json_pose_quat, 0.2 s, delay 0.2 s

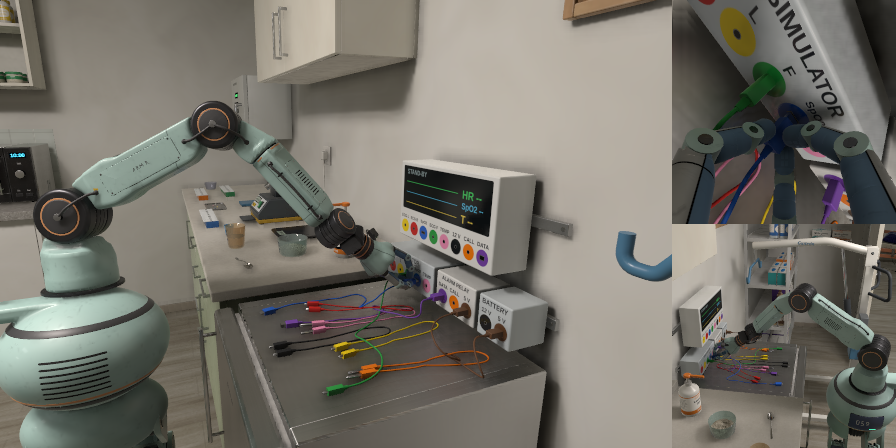R -217 -750 82, -1 -79 -61, -88 -28 38, 11, tips 0 -17 146, 7 4 143, -14 9 147. Base. Camera -1095 -196 483, 90 -36 -24, -38 -93 0
{"arm": {"position": [-0.217, -0.750, 0.082], "rotation": [0.382, 0.769, -0.462, 0.225], "gripper": 0.011, "thumb": [0.000, -0.017, 0.146], "index": [0.007, 0.004, 0.143], "middle": [-0.014, 0.009, 0.147]}, "base": [0.000, 0.000, 0.000]}

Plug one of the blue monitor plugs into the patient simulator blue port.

{"arm": {"position": [-0.217, -0.752, 0.083], "rotation": [0.402, 0.759, -0.455, 0.236], "gripper": 0.000, "thumb": [0.000, -0.006, 0.141], "index": [0.002, 0.001, 0.139], "middle": [-0.003, -0.004, 0.139]}}
